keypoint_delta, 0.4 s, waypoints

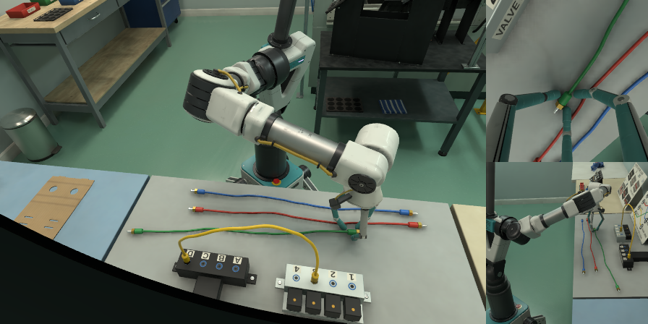R 230 699 431, 2 100 0, 4 0 100, 26, tips 0 -19 200, 17 10 200, -17 9 200. Base. Camera 712, -6 70 71, 100 8 0

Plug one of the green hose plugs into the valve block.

R457510498585483501584483492t500501500i500500500m499500499 B500500500
